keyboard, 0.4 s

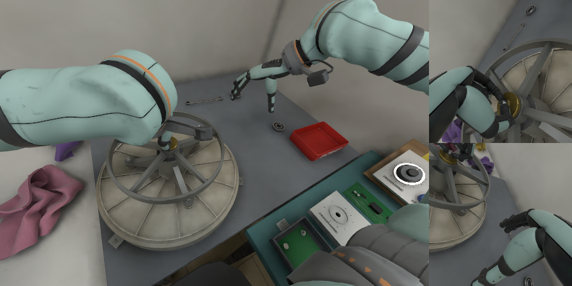R 122 240 353, 0 100 0, -90 0 44, 81, tips 13 -10 103, 20 89 104, 5 90 105. L -73 282 238, 1 100 0, 14 0 -99, 2, tips 15 -28 90, 16 -49 92, 5 -37 53. Base. Head -30 38. Camera 434, 8 75 65, 99 -11 0

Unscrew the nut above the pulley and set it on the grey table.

L> s1 q27 x2 thumb -2 14 9 index -3 -14 12 middle 0 -1 0
